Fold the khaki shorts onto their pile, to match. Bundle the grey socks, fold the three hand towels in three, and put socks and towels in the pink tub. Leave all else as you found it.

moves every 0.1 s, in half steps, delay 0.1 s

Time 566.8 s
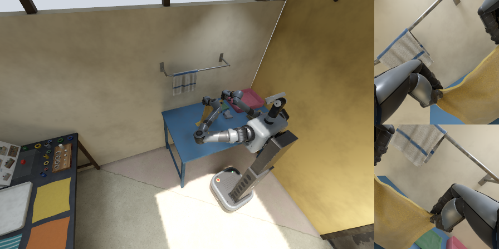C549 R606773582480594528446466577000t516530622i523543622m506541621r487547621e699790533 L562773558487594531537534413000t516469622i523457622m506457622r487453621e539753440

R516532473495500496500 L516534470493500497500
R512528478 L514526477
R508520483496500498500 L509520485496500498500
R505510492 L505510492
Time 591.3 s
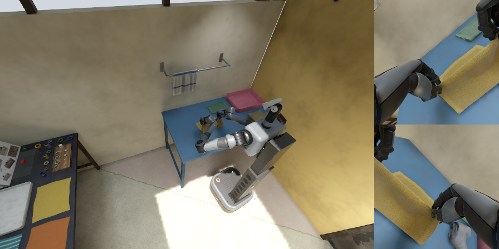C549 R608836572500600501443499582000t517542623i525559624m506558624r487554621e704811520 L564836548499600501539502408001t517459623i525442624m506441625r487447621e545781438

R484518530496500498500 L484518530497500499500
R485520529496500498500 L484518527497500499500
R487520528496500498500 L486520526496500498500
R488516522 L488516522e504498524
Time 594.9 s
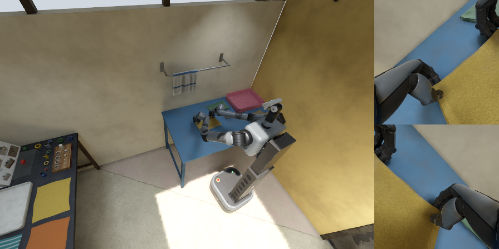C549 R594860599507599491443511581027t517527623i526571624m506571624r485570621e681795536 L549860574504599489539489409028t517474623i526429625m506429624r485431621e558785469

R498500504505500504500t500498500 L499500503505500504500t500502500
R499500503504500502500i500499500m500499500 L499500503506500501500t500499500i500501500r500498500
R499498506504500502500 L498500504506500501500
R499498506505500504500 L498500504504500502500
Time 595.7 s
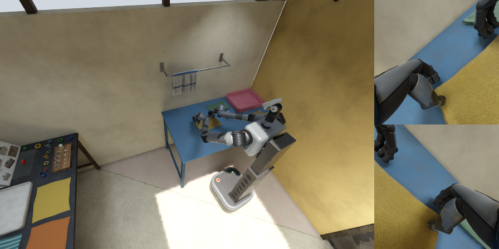C549 R593860601501600498442502582041t517518624i526575625m506575624r485575621e682796535 L548860576501600498539498408040t517482623i526425624m506424624r485425621e558787467

R498500504504500502500 L498500504506500501500
R498500504507500503500 L498500504504500502500
R499500503 L499500503504500502500
hold
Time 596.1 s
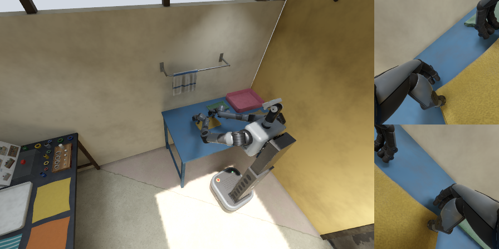C549 R592860602499600502442498582041t517518624i526575625m506575624r485575621e683797535 L547860577499600501539501408040t517482623i526425624m506424624r485425621e559788467

R498498501501500502500
hold
hold
hold
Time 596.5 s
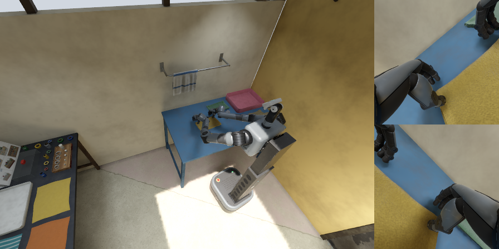C549 R592860602498600503442497582041t517518624i526575625m506575624r485575621e683797535 L547860577499600503539503408040t517482623i526425624m506424624r485425621e559788466

L500498500
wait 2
R502498499 L500498500
hold
R500500500
hold
R499494498 L500494500
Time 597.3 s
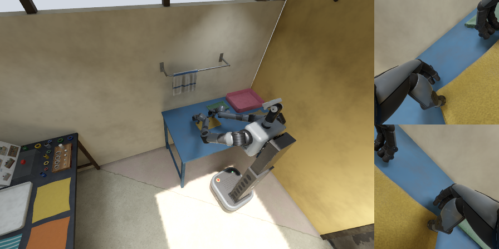C549 R592860602498600503443497582041t517518624i526575625m506575624r485575621e684797535 L547860577499600503539503408040t517482623i526425624m506424624r485425621e559788466

R502482499 L500482500
R503470498 L502470496
R503462493 L503462493
R507462486 L507462486503500501500e477486479
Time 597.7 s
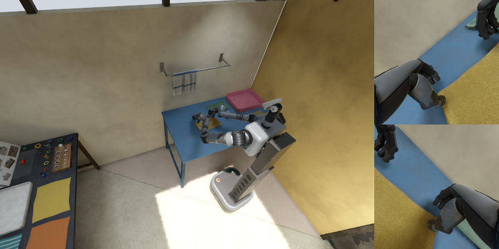C549 R592856602498600503442497582041t517518624i526575625m506575624r485575621e685797535 L548856577499600503539503408040t517482623i526425624m506424624r485425621e557787465

R514464474503500501500 L514464474
R517472467 L517474467501500502500
R516482470 L516482470
R511492481 L513492480500500500500
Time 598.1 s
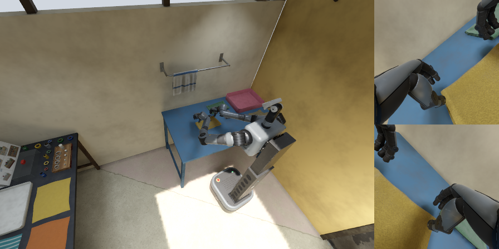C549 R595848597498600504443495582041t517518624i526575625m506575624r485575621e692800535 L550849572498600504539505408040t517482623i526425624m506424624r485425621e552785459

R505498492500500500500 L505496492
hold
R500500500
hold
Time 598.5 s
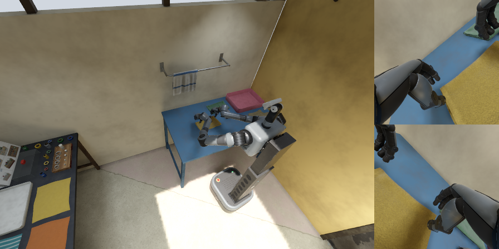C549 R596847594497600504443495582041t517518624i526575625m506575624r485575621e694801534 L552847570498600504539505408040t517482623i526425624m506424624r485425621e551785456

R501500497t500495500i501506500m500506500r499506500 L503500498t500506500i501494500m500494500r499494500
R501502494t500489500i501511500m500512500r499511500 L506502494t500511500i501488500m500489500r499488500
R502504489t500484500i501516500m500516500r499515500 L509504492t500516500i502484500m500484500r499484500
R504506483t500485500i501514500m500515500r499515500 L512504490t500515500i501486500m500486500r499486500
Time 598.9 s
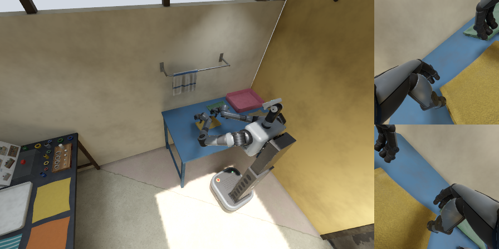C549 R596848594498600504443495582050t517514624i527580625m506580625r484581621e694801534 L552848569498600504539505408050t517487623i527420625m506419624r484419621e551785456

R504508481i501509500m500509500 L514506489499500498500r499491500
R505508482 L513510487
R505510485497500499500 L511512488
R503512486 L510512489
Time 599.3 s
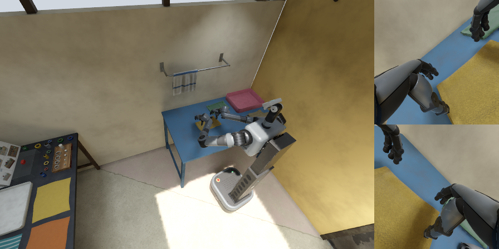C549 R597849590497600504443495582079t517499624i528594625m506595625r483595622e696803532 L555849567499600504539504408079t517501623i528406625m506406624r483405621e552786454

R501512487 L509512492
R502512489 L509512492497500499500
R503512491 L507512493
R505514492 L505514492
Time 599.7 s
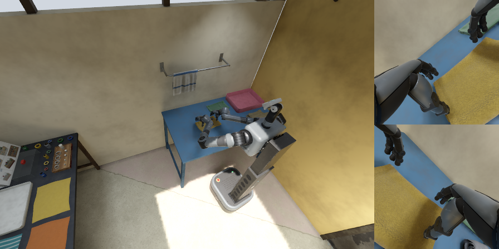C549 R598852587498600503443496582079t517499624i528594625m506595625r483595622e697804530 L557852564499600503539503408079t517502623i528406625m506405624r483405621e552788453

R503516493 L505516492
R503518493 L504518495
R504518495e503500501 L502518496
R503514498e502498503 L502514496
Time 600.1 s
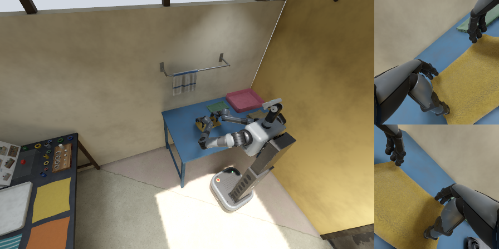C549 R599855586498600503443496582079t517499624i528594625m506595625r483595622e698806529 L558855563499600503539503408079t517502623i528406625m506405624r483405621e553789452

R502508499e501500502 L501508497
hold
L500500500
hold
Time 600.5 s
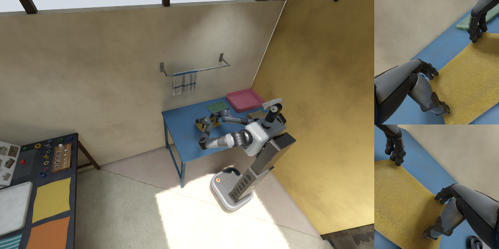C549 R599857585498600503443496582079t517499624i528594625m506595625r483595622e698806529 L558857563499600503539503408079t517502623i528406625m506405624r483405621e553790451

hold
R501508502 L500506500
R501516502 L500514500
R500518500 L500520500
R499516498 L500518500
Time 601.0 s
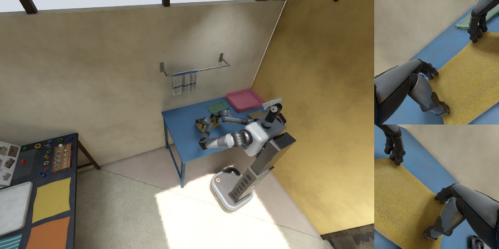C549 R599859585498600503443496582079t517499624i528594625m506595625r483595622e698806529 L558859563499600503539503408079t517502623i528406625m506405624r483405621e554791452

R502510499
hold
L500500500
R500500500
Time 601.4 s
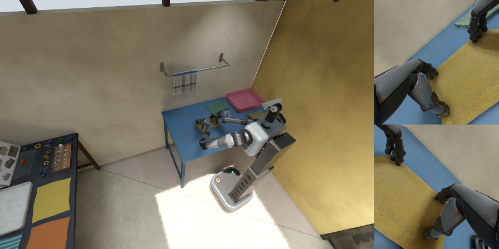C549 R599861585498600503443496582080t517499624i528595625m506595625r483595622e698806528 L558861563499600503539503408079t517502623i528406625m506405624r483405621e555792452

hold
Rt500499500
hold
L500502500
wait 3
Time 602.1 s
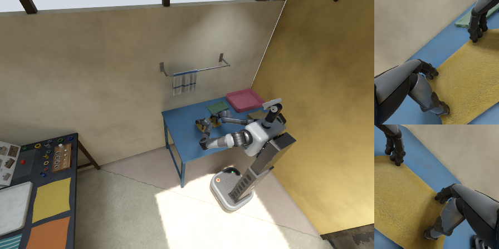C549 R599861585498600503443496582080t517498624i528595625m506595625r483595622e698806528 L558862563499600503539503408079t517502623i528406625m506405624r483405621e555792452

R500502500 L502504499
R500504500 L502508499
R500504500
hold
R500502500499500498500t500501500
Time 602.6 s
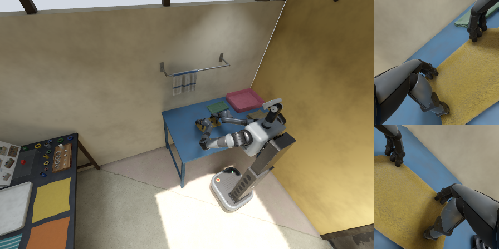C549 R599862585498600503443496582080t517498624i528595625m506595625r483595622e697806528 L558862563499600503539503408079t517502623i528406625m506405624r483405621e555792452

hold
hold
R496502501 L496502501
R491502501m500501500 L488502500
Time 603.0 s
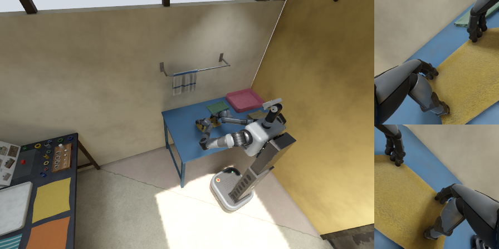C549 R599862585498600503443497582080t517499624i528595625m506595625r483595621e697806529 L558863563499600503539503408079t517502623i528405625m506405624r483405621e555792452

R484500501 L482502502i500499500
R478500503 L478502503
R475502502 L475502502m500499500e492490503
R476502504 L476502504e492490503
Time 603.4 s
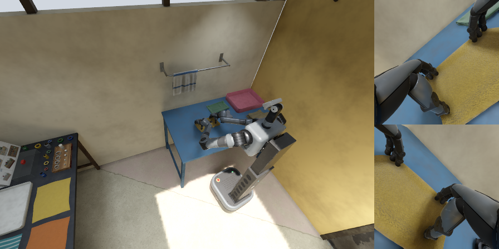C549 R596862586498600503443497582080t517499624i528595625m506595625r483595621e694805529 L555863563499600503539503408080t517502623i528405625m506405624r483405621e555792452

R478502503 L476500504i500500501e495492503
R478500503i500501500 L478502503e497494502
R482502502 L482502502m500500501
R487502502 L487502502t499499501
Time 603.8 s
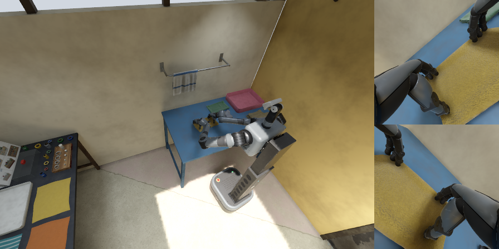C549 R591862586498600503443497582080t517499624i528595625m506595625r483595621e689804529 L550863563499600503539503408080t517502623i528405625m506405624r483405621e553790453

hold
Rt500500499 Lt499499500i500500499
Lt500496501i500499500r500504500
Rt500499500 Lt500488501i500503501m500503500
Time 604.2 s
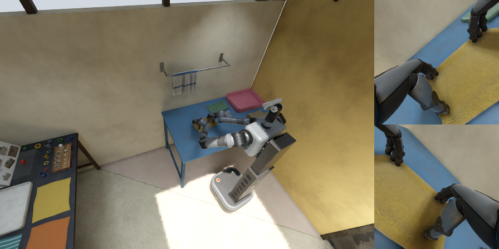C549 R590862586498600503443497582080t517499623i528595625m506595625r483595621e687803529 L549862563499600503539503408079t517501624i528405625m506405625r483405621e553789453

Ri500499500 Lt501481500i499508501m500505499 B501500500
Lt501482500i499509501 B507500500
Li500507500m500505499r500502500 B519500500
Lt500495499i500506499m500506500r501506500 B533500501
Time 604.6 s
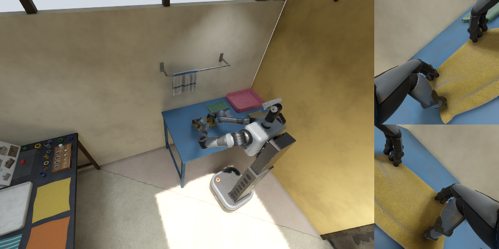C549 R589861587498600503443496582081t517498623i528594625m506595625r483595621e687803530 L548862565499600503539503408056t518484625i527412626m506410624r483409621e553789454

Rt500501500 Lt499499499m500506500r501509500 B544500501
Li500504499m500507500r501510500 B552500502
Li500503499m500506500r501509500 B557500502
Lr501507500 B557500502
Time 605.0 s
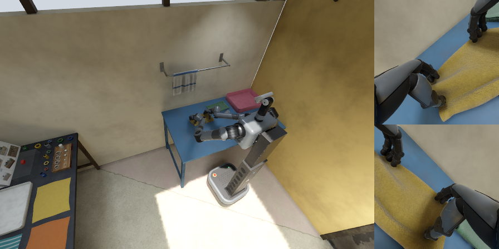C549 R578862605498600503442497582081t517498623i528594625m506595625r483595621e678803546 L537862583499600503539503408047t517482624i527418625m506418624r484419621e544789469

Ri500501500m500499500 Li500501500m500503501r500505500 B554500502
Li500501500m500502500r500504500 B548500502
B539500501
Li500501500m500501500r500502500 B527500501
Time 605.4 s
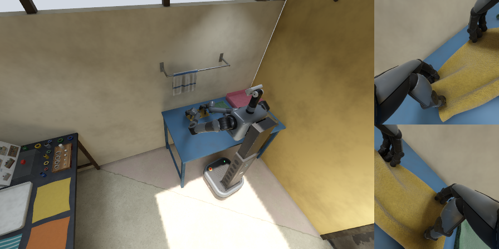C549 R566862625498600503442497581080t517498623i528595625m506595624r483595621e666803567 L526863602499600503540503408044t517483624i527420625m506422624r485425621e532789490

Rm500501500 Lr500502500 B514500501
Rr500500499
Rt501502501 Lm500501500
Li500501500
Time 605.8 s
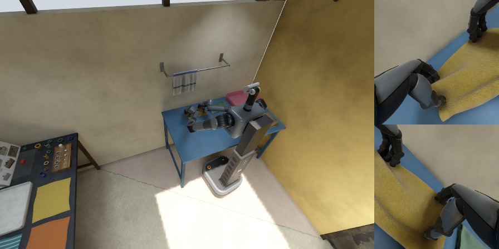C549 R563862629498600503442497581081t517498623i528595625m506595624r483595621e662803574 L523862606499600503540503408044t517482624i527421625m506423624r485427621e528789496

Lm500501500
hold
Lr500501500
Rt500500499
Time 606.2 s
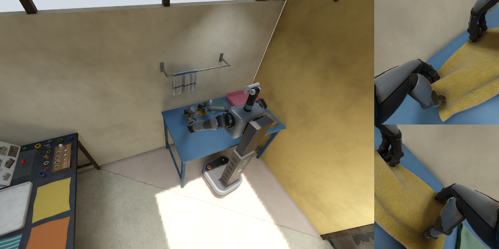C549 R563862629498600503442497581080t517499624i528595625m506595624r483595621e662803573 L523863606499600503540503408043t517482624i526421625m506424624r485428621e529789496

Rt500502500i500498500m500498500r500495500
Rt500506500i500495500m500497500r501494500 Lm500501500
Rt500507501i500494500m500496500r501494500 L500500500
R500500500r500496500 L500500500
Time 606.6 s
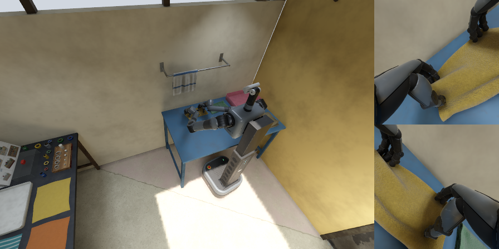C549 R563862629498600503442497581075t517502624i528593625m506594624r483591620e662803573 L523863606499600503540503408042t517482624i526421625m506424624r485428621e529789496

Rt500503500m500497500r500496500 Lt500503500i500497500m500497500r500496500
Rt500500499 Lt500513501i501490501m500488501r499485501
Rm500498500 Lt500520500i502484500m500481500r498482501
Rm500498500r500497501 Lt500519499i501485500m500482500r498482500
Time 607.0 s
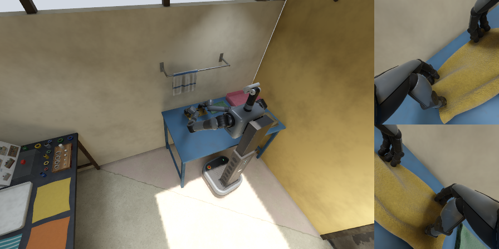C549 R563862629498600503442497581069t517505624i528590625m506591624r484587620e662803573 L523862606499600503540503408056t517489625i527415625m506417625r484419622e529789496

Rt500501500i500498500m500497500 Lt500515498i501488499m500486499r499487499
Rr500497500 Lt500510498i501492499m500491499
Ri500498500 Lm500494499
Rm500498500r500498500
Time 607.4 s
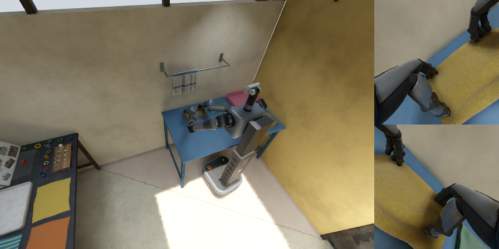C549 R563862629498600503442497581068t517505623i527589625m506589624r484584621e662803573 L523862606499600503540503408089t517507623i528400624m506400624r483403621e529789496

Lt500501500i500500499m500499500
Lt500497501i500501500m500500501
Ri500499500 Lt500496501i500502500m500501501
Lt500496501i500503501m500501501
Lm500502501
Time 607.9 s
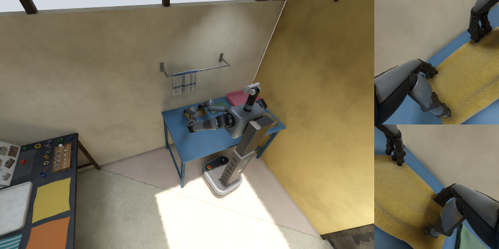C549 R563862629498600503442497581067t517505624i527588625m506588624r484582621e662803573 L523862606499600503540503408090t517506623i528400624m506399624r483403621e529789496

Ri500499500m500499500r500499500 Lm500502500
Lt500498500m500499500
Lt500495501i500503501m500501500r500504500
Lt500490501i500506501m500502500
Lr500504500
Lt500495501
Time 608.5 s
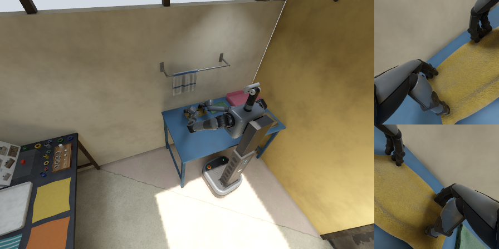C549 R563862629498600503442497581067t517505624i527588625m506588624r484582621e662803573 L523862606499600503540503408081t517500624i528404625m506401625r483406621e529789496

Lt500499500m500502500r500503500
Lt500501500
Lt500502499i500500499m500501500
hold
hold
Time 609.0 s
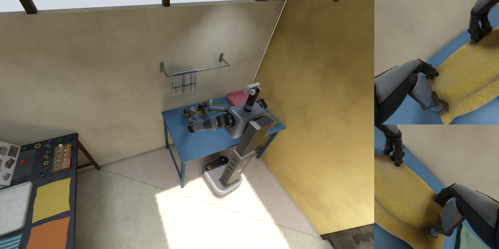C549 R563862629498600503442497581067t517505624i527588625m506588624r484582621e662803573 L523862606499600503540503408075t517497624i528407625m506403625r483409621e529789496

Li500501500m500501500r500502500
Lm500502500
Lr500502500
hold
Li500501500
hold
L499502498
Lr500501500
Rr500501500 Lr500499500
Rt500494501i501506501m500506501r499509501 Lt500506500i500495500m500497500r499494501
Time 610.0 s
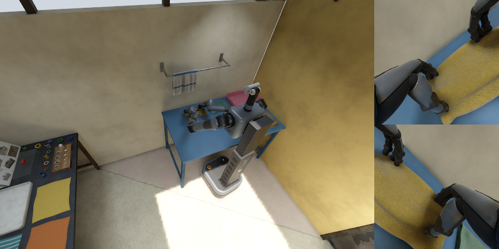C549 R563862629498600503442497581067t517505624i527588625m506588624r484582621e662803573 L523863606499600503540503408075t517498624i528408625m506404624r484412621e529789496

Rt500486500i501513501m500515501r499516501 Lt500512499i501491500m500491500r499485500
Rt500483498i501514500m500518500r498520500 Lt500514498i501489500m500489500r498484500
Rt500486497i501513497m500515499 Lt500511498i501492499m500491500r499488499
Rt500493498i501509497m500510499r499510499 Lt500508498i501492498m500494500
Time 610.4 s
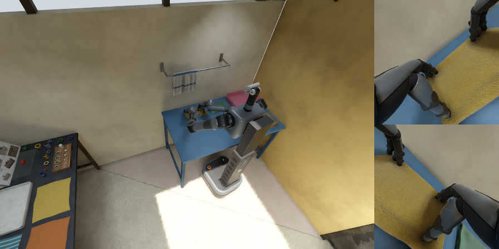C549 R563862629498600503442497581096t517490623i529601625m506603625r483600622e662803573 L523863606499600503540503408096t517510623i529398624m506395625r482396622e529789496

Rt500498499i501507497m500507498 Lm500496500
Ri500503499m500504499 L501500502t501503499i500496498
Rt500501500i500499500 Li500499499
Ri500499500m500501500 Li500501500
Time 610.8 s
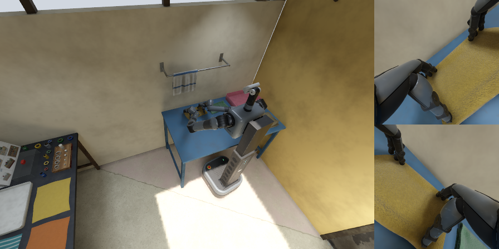C549 R563862629498600503442497581096t517486621i529608623m506611624r482607622e662803573 L523863606499600503540503408096t517515621i529392622m506392625r482393621e529789496

Ri500498501m500499501e505494511 Lt501500500i500502501
Rm500498501 Lm500499499
Rm500497500e505492511 Lt500499500
Rm500497500 Lm500500499
